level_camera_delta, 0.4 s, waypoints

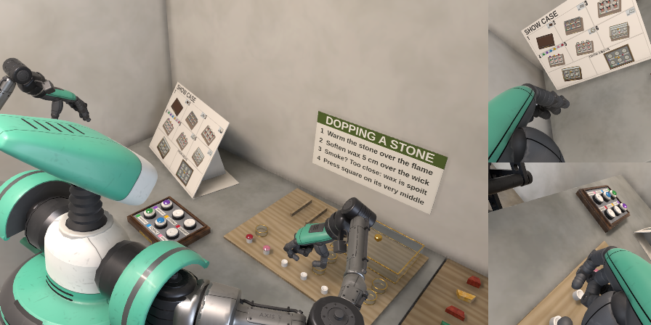R 173 833 828, -1 100 1, -92 -2 39, 21, tips 17 22 106, 17 72 107, 6 44 74, -10 40 66, -22 39 60. L -511 607 1164, 0 100 0, -59 0 -81, 96, tips 15 12 123, 21 -106 124, 4 -106 125, -13 -107 122, -28 -104 102. Base. Camera 932, 1 53 85, 100 -1 0

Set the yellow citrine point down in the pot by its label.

R585513452499510500499t500500501i500500500m500500500r500500500l500500500 L500500500 B500500500
